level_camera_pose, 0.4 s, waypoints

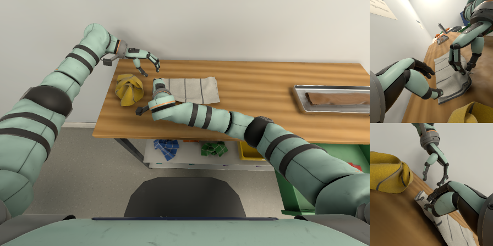R -109 467 396, -16 90 41, -6 -43 90, 1, tips 14 34 102, 18 47 104, 3 48 104. L -140 432 473, 36 92 -17, -92 32 -24, 40, tips 12 -13 104, 18 -65 105, 3 -66 105. Base. Head 0 55. Camera 1355, 0 88 47, 100 0 0
R473617349484590541494457590001t500500500i500500500m500500500 L465608368536592483408532476040t500500500i500500500m500500500 B500500500 E500500

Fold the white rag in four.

R475613351473578556492440580000t500509497i499492497m500497499 L465609369536592483408531476040i500501500 B500501500
